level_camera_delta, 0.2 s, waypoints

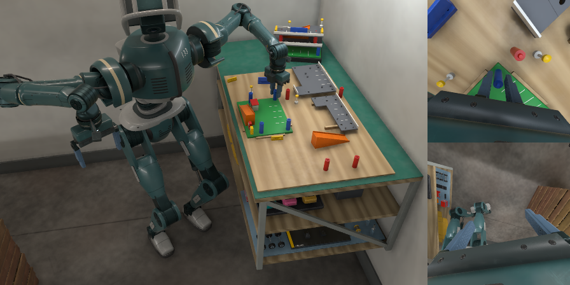R -380 814 893, 0 100 0, -78 0 -63, 110. L 234 1019 1486, 0 100 0, 61 0 -79, 26. Base. Camera 1071, -3 66 75, 100 4 0

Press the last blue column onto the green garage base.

R500500500 L500501500500500500504 B500500500
